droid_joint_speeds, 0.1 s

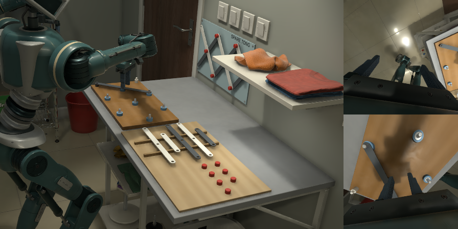R joints 98 10 -107 77 101 -77 136, 505 -11 80, 1 0 -100, -95 -31 -1, 37. L joints 120 81 -93 120 -72 110 -113, 331 358 253, 0 0 -100, 42 -91 0, 110. Torso joints 323. Base. Camera -916 -1443 862, 71 57 -42, 65 -76 7

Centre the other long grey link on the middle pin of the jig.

[0.08, 0.71, -0.12, 0.68, -0.06, 0.07, 0.32, 0.66, -0.04, 0.03, -0.03, 0.04, -0.04, -0.05, -0.01, 0.00, 0.023, 0.000, 0.000, 0.00]
